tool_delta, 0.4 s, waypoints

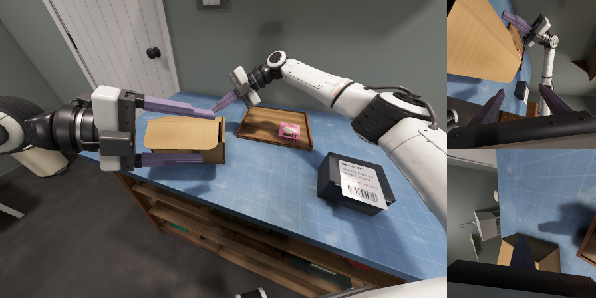R -43 260 509, -81 59 0, 56 78 -29, 0. L -46 188 247, 88 34 34, 30 -94 18, 94. Base. Head -13 41. Camera 353, 0 66 75, 100 0 0

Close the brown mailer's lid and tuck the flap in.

R484487555506500507501 L516483464492470516500
